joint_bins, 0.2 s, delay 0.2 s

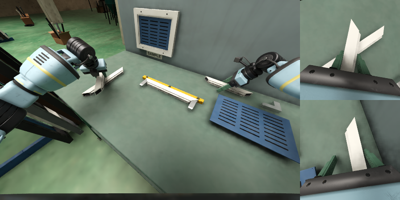R joints 112 49 -79 50 -73 71 -53, 686 -434 18, 32 38 -87, 76 -65 -1, 84. L joints 108 35 -64 76 -128 85 49, 718 288 71, 49 12 -86, 25 -97 0, 38. Torso joints 352. Base. Head 0 47. Camera 212 0 403, 68 0 -73, 0 -100 0

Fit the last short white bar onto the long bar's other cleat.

128 128 128 128 128 128 128 103 128 128 128 128 128 128 128 64 128 128 128 128 128 128
